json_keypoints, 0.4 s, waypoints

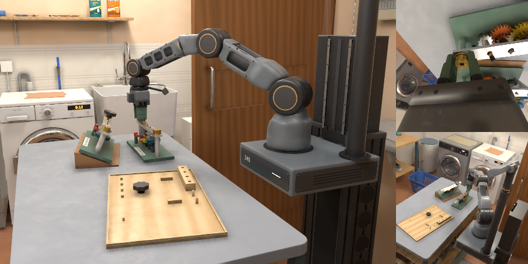R 424 -476 116, 0 -1 -100, -1 100 -1, 26. Base. Camera 804 1060 439, -36 -90 -24, -93 38 0
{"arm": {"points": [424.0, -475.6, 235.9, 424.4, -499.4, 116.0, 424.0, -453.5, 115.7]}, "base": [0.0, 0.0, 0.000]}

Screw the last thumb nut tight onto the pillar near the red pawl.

{"arm": {"points": [422.6, -475.3, 234.7, 417.2, -483.8, 114.7, 430.0, -467.7, 114.8]}}
